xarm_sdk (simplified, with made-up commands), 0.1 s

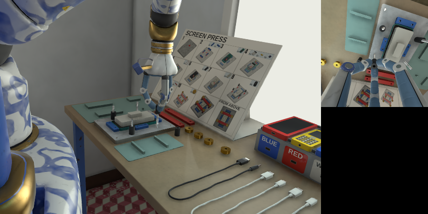R 274 -383 82, -2 1 -100, 100 0 -2, 11, tips 0 -14 146, 12 6 146, -11 7 146. Base. Camera -441 -117 359, 88 -33 -35, -33 -94 6
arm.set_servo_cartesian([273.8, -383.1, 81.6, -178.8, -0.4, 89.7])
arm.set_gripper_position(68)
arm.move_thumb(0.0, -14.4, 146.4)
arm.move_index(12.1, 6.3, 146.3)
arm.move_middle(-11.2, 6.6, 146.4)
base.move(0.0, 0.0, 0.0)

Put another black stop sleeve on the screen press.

arm.set_servo_cartesian([273.4, -382.9, 73.1, -178.5, -0.5, 89.7])
arm.set_gripper_position(0)
arm.move_thumb(0.0, -10.4, 144.6)
arm.move_index(7.4, 3.6, 143.9)
arm.move_middle(-5.9, 3.1, 143.8)
